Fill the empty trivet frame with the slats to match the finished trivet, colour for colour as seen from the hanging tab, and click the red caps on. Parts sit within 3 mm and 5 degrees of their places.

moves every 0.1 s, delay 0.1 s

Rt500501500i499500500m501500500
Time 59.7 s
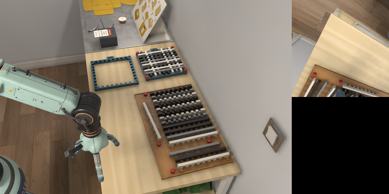C546 R454703379500600499479501598142t500418647i571541647m429541647e373609384

R503501508t500512500i490494500m510494500
R507503520
R512505531500499500500t500510499i491495499m509495499
R515507540t500507499i491495499m509495499
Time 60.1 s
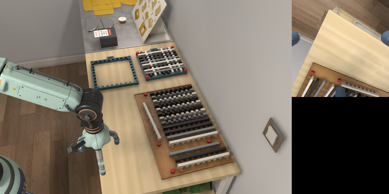C546 R456704385500600499479501598126t500429647i561535647m439535647e374609385

R517508544501499500500t500506500i490495500m510495500
R518509546501499500500t500506500i490494500m510494500
R518510547t500506500i489494500m511494500
R518511547500499500500t500507500i490494500m510494500
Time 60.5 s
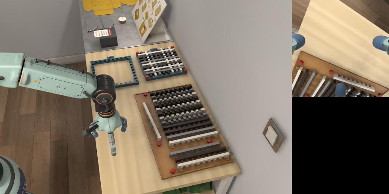C546 R464708404500600499478501597104t500437647i550529647m450529647e383613390

R518511548t500508500i490494500m510494500
R518511548501499500500t500508500i490494500m510494500
R518512546t500509500i490494500m510494500
R518513546t500509500i490494500m510494500
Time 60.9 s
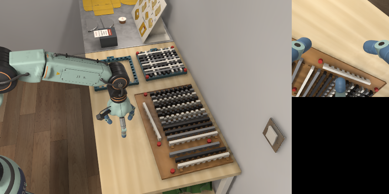C546 R472713425499600499476501597079t500447646i538522647m462522647e393620398

R518512546t500511500i495497500m505497500
R518513547t500512500i496497500m504497500
R518514546t500512500i496498500m504498500
R518514544t500503500i494497499m506497499
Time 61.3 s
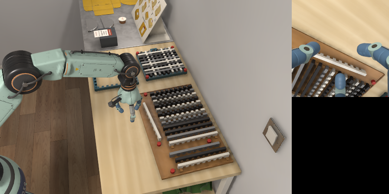C546 R480718445499600499476500597058t500460647i531518647m469518647e403632409

R515512540t500513496i479488492m521488492
R512510533t500506499i494496498m506496498
R508506521t500517495i484491493m516491493
R504503509t500497502i511506504m489506504
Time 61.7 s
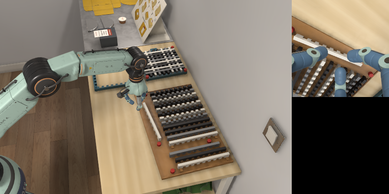C546 R487723461500600500477500597031t500471645i518510643m482510643e411646419

hold
hold
hold
R500500499
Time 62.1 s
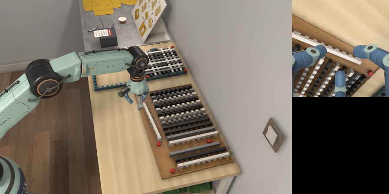C546 R487723462500600500477500597047t500468646i527515646m473515646e412649420

R500500498
B500500501
R501499498
B501500502
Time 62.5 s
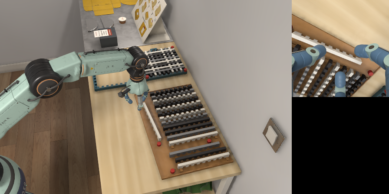C546 R487723461500600500476500597049t500468646i528516647m472516647e412648420

R501500498 B501500502
R501501498500501500500 B501500503
R501500496 B500500503
R501500496 B500500504
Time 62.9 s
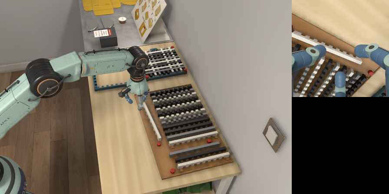C546 R487723462500600500477500597049t500468646i528516647m472516647e412648420

R501500496500501500500 B501500504
R501500496 B501500504
R502500495 B501500504
R501500494500501500500 B501501505
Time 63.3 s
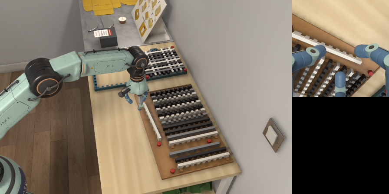C546 R487723461500600500476500597049t500468646i528516647m472516647e412647420

R502500494 B502501506
R503500494500501500500 B502500506
R503501493500502500500 B502500506
R502500492 B501500507
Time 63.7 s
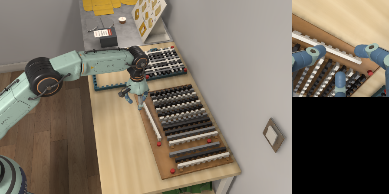C546 R487723462500600500476500597049t500468646i528516647m472516647e412647420

R502499493500501500500 B501500508
R502500493500501500500 B502500508
R503500491500502500500 B502500508
R504500490500502500500 B502500508
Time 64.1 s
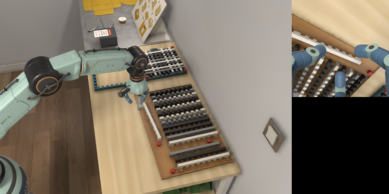C546 R487723462500600500476500597049t500468646i528516647m472516647e412646420

R503500490500502500500 B502501508
R502500490500502500500 B502501509
R503500490500502500500 B503500510
R503500490500502500500 B503500510
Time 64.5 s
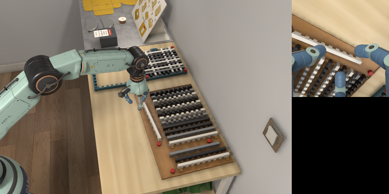C546 R487723461500600500477500597049t500468646i528516647m472516647e412645420

R504500488500502500500 B503500511
R504500488499502500500 B502501511
R503500488499502500500 B502501512
R503500488500502500500 B503500511
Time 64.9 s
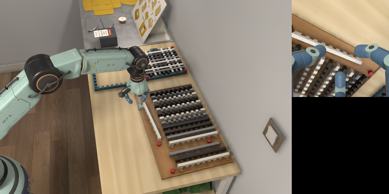C546 R487723461500600500476500597049t500468646i528516647m472516647e413644420

R504500487500503500500 B503500512
R505500486500503500500 B503500513
R504500487500502500500 B503501513
R504500486500502500500 B503501513
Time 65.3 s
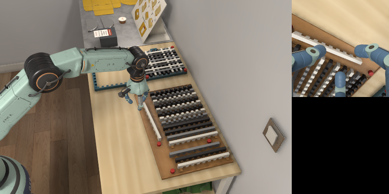C546 R487723461500600500476500597049t500468646i528516647m472516647e413642420

R505500485500503500500 B503501513
R505500485500503500500 B503500514
R505500485500503500500 B504500514
R504500485500503500500 B504500515
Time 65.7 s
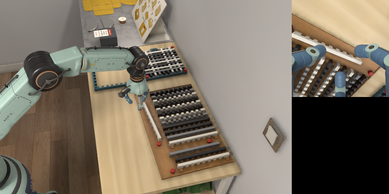C546 R487723461500600500476500597049t500468646i528516647m472516647e413641421

R504500485500503500500 B504501515
R505500483500503500500 B503501515
R505500483500503500500 B503501515
R505500483500503500500 B504500516
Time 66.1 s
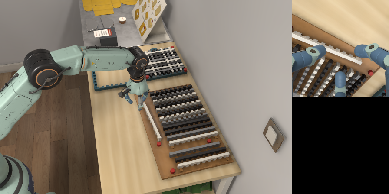C546 R487723461500600500476500597049t500468646i528516647m472516647e413639421

R506500483500503500500 B504500516
R506500483500503500500 B504500517
R505500482499504500500 B504501517
R505500481499504500500 B504501517
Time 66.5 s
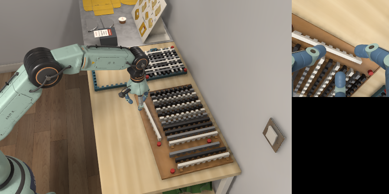C546 R487723461500600501476499597049t500468646i528516647m472516647e414638421

R506500481500504500500 B504501518
R506499480500504500500 B504501518
R506500480500503500500 B505501519
R505500481500503500500 B505500518
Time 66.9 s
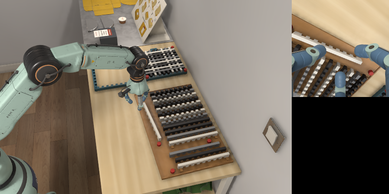C546 R487723461500600500477500597049t500468646i528516647m472516647e414636422

R506500481500504500500 B504500518
R506500479500504500500 B504501519
R506500479500504500500 B505501520
R506500479499504500500 B505501520
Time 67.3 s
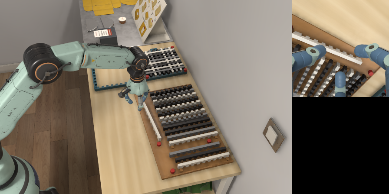C546 R487723461500600501476499597049t500468646i528516647m472516647e414634422

R507501478499504500500 B505501520
R507500478500504500500 B505500520
R506499479500504500500 B505500521
R506500478500504500500 B505501521
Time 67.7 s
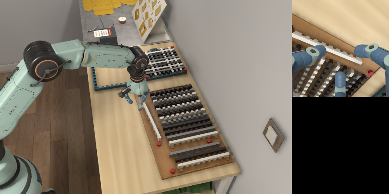C546 R488723461500600500476500597049t500468646i528516647m472516647e415633423

R507500478500504500500 B505501521
R507500478500505500500 B505501521
R507500477500505500500 B505501521
R507500476500504500500 B505501521
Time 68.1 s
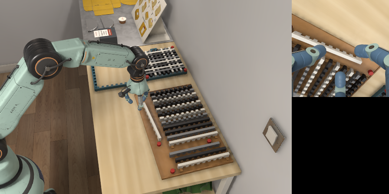C546 R487723461500600501477499597049t500468646i528516647m472516647e415631424

R506500477499504500500 B505501522
R506500477499504500500 B505501523
R507500476500504500500 B505500523
R508500475500505500500 B505500523
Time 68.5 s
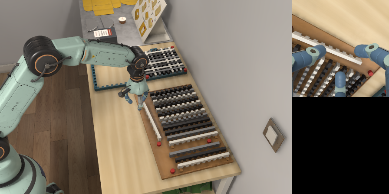C546 R487723462500600500476500597049t500468646i528516647m472516647e415630425

R508500475500505500500 B506501522
R507500476500505500500 B506501522
R506500477500504500500 B505501523
R507500476500504500500 B505501524
